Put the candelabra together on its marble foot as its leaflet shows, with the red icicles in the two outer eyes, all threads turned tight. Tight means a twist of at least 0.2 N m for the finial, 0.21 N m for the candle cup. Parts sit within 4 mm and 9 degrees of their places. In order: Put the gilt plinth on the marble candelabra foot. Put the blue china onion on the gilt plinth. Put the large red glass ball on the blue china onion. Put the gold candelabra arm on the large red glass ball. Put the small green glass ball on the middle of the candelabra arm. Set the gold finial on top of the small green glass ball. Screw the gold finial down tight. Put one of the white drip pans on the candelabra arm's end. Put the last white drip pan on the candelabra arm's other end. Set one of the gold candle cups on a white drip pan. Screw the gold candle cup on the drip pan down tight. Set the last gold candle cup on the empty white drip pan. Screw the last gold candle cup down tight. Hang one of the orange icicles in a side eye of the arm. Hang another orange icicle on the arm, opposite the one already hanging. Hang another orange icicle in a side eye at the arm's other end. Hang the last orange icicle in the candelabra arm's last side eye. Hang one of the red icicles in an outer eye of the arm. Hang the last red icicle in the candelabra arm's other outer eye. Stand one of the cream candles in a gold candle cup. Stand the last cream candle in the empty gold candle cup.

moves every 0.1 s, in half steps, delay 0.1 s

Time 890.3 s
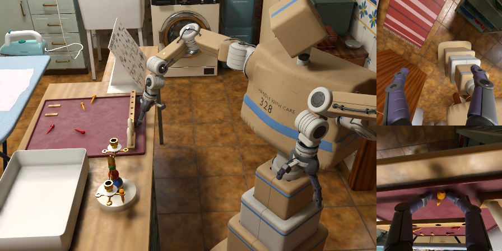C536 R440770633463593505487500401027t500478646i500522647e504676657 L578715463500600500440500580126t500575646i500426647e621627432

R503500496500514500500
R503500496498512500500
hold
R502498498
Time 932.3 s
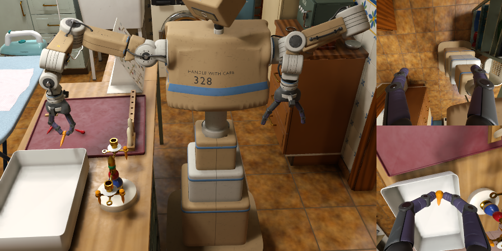C536 R379727558501600504596500471011t500486645i500514646e389648608 L585715552500600500400500499126t500575646i500426647e635626567

R580468520526582483500e533440465
R592476526523584478500e524456491
R599484527522584473500e513474513
R600490523519580468500e494504528
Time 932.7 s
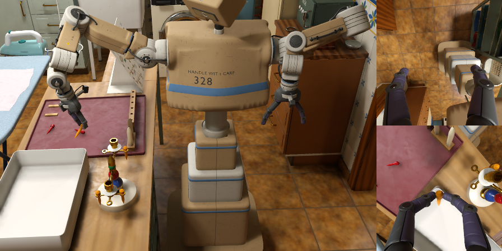C536 R397722562519597517564500423011t500486645i500514646e395635601 L586715552500600500400500499126t500575646i500426647e635626568

R585492507516574462500
R560492487512564458500e474548522
R534490469509558452500e477548511
R518488458507554449500e476556504
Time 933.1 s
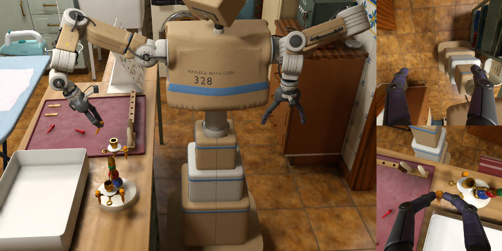C536 R413721562551585510519500402011t500486645i500514646e392640607 L585715552500600500400500499126t500575646i500426647e635626568

R506488452501550449500e474570505
R502490445495548446500e474582514
R499498450492544452500e478584524
R499514459492538460500e487572529
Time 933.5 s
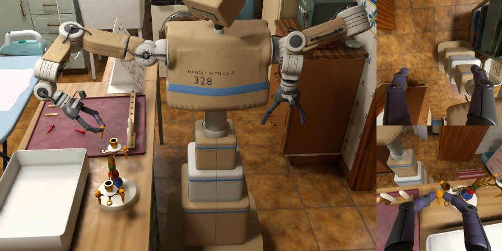C536 R415719549580558483479500402011t500486645i500514646e386657610 L585715552500600500400500499126t500575646i500426647e635626568

R500528472492526474500e493550524
R502538487495512489500e496528507
R501530499497504497500
R501514504
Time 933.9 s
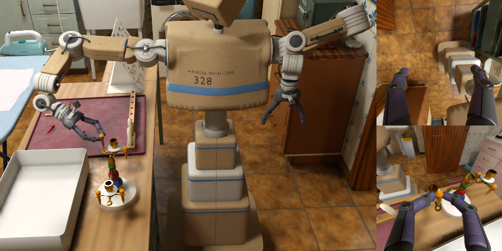C536 R415725545584547472469501405011t500486645i500514646e385664613 L586715552500600500400500499126t500575646i500426647e636626568

hold
hold
hold
R501506501
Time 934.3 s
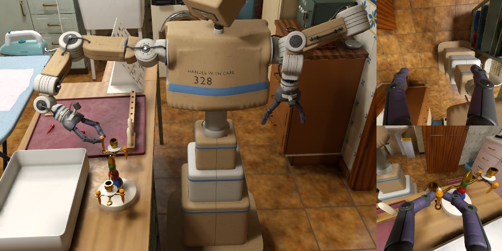C536 R414726545584547472468500405011t500486645i500514646e385664613 L586715552500600500400500499126t500575646i500426647e635626568

R503518503499500499500
R504526501
R503528503
R501532501
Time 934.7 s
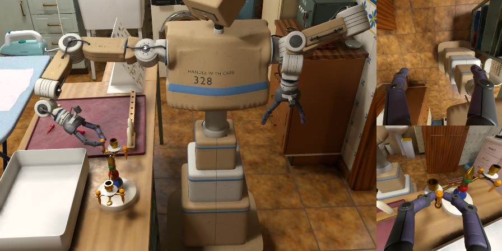C536 R415730545584546472468500405011t500486645i500514646e385666612 L585715552500600500400500499126t500575646i500426647e635626568

R503536503
R503530503 L503498503
R501522501
R501516501
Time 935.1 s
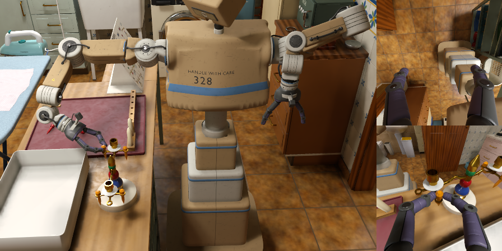C536 R415738545584546472468500405011t500486645i500514646e385670609 L586715552500600500400500499126t500575646i500426647e635626568

R503512503
hold
hold
hold
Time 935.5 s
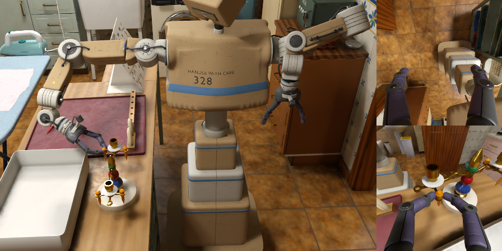C536 R415740545584546472468500405011t500486645i500514646e385670609 L586715552500600500400500499126t500575646i500426647e635626568

R501498501
Rt500507497i500489496
Rt500503499i500496499
Rt500499500i500501500
Rt500497500i500503500
Rt500495500i500505500
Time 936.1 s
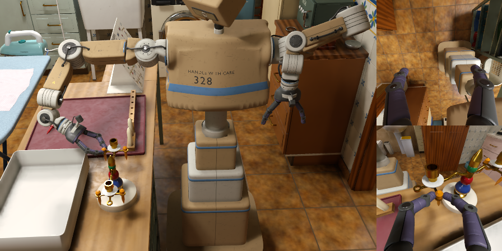C536 R414740545584546472468500405013t500485646i500514646e385670608 L586715552500600500400500499126t500575646i500426647e635626568

Rt500494500i500507500
R503496503i500505500
hold
R501492504
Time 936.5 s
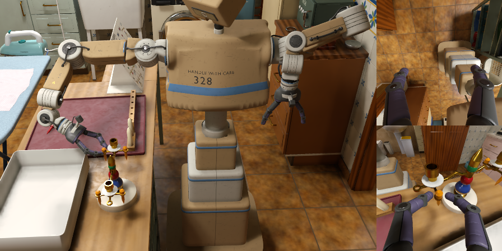C536 R414740545584546472468500405025t500479646i500520646e385670608 L586715552500600500400500499126t500575646i500426647e635626568

R491478506
R481462512501500501500
R468456536503496509500
R459458564505492517500
